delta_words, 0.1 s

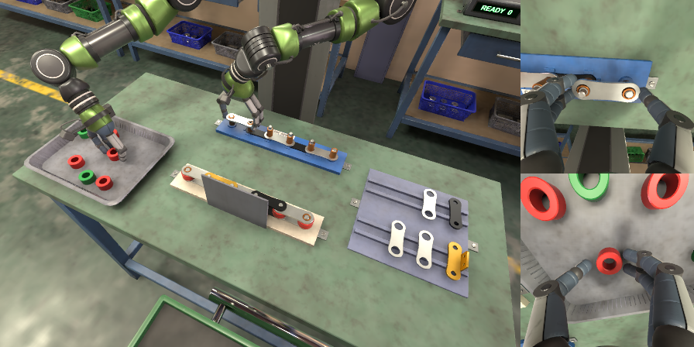R -390 574 527, 0 100 0, -82 0 57, 44, tips 0 -31 146, 12 30 147, -12 30 146. L -48 550 643, 3 100 -4, -89 4 46, 87, tips 0 52 146, 12 -50 147, -12 -53 146. Base. Camera 1439, 2 78 62, 100 -2 0

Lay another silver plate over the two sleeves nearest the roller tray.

R right 0t500499500i500500500m500500500 L left 1 down 12 away 1 tipaway 0 close 15t500489500i500509500m500509500 B500500500
